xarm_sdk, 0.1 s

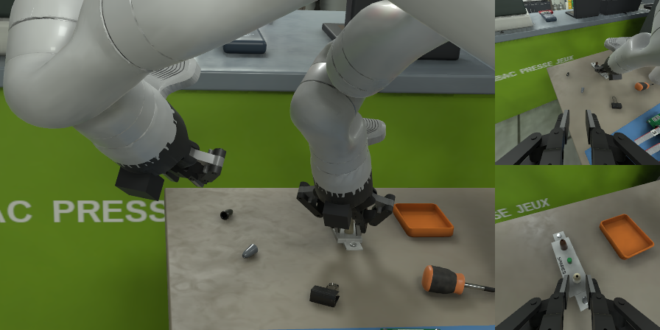R 295 -455 35, -22 -59 -77, -95 32 2, 24. L 521 -234 193, -28 -76 -59, -93 36 -2, 24. Camera 493 597 525, -5 -93 -36, -100 3 5
right.set_servo_cartesian([295.1, -454.5, 34.9, 178.8, -39.2, -108.1])
right.set_gripper_position(241)
left.set_servo_cartesian([521.4, -233.9, 192.6, -178.2, -54.0, -112.6])
left.set_gripper_position(237)

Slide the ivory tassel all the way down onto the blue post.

right.set_servo_cartesian([297.0, -452.0, 49.0, 178.8, -39.2, -108.1])
left.set_gripper_position(242)
